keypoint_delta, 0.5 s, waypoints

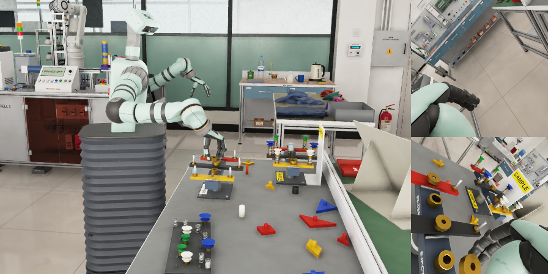R 35 421 1478, 2 100 2, 86 -2 50, 23, tips 13 19 104, 20 54 106, 5 54 105. L -30 343 2516, 0 100 0, -100 0 3, 81, tips 13 10 103, 18 -89 104, 3 -90 105. Base. Camera 1382, 0 23 97, 100 -1 0

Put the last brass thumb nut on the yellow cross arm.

R494522466513499506487500493t501514497i499492498m499492497 L500500500 B500500500
